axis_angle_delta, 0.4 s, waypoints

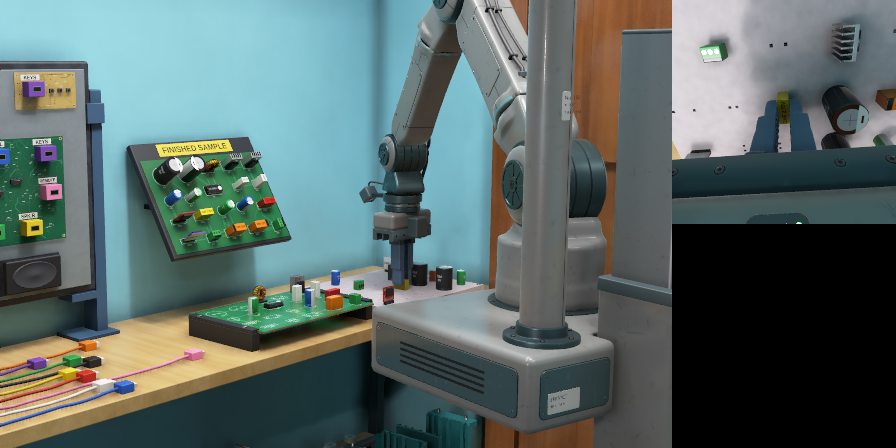R 548 -123 22, -1 0 -100, 25 -97 0, 10. Base. Camera -937 1014 407, 82 -55 -15, -56 -83 0

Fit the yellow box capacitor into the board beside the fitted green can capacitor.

position: 0.0 0.0 1.5; gripper: 0.0
base: 0.0 0.0 0.0
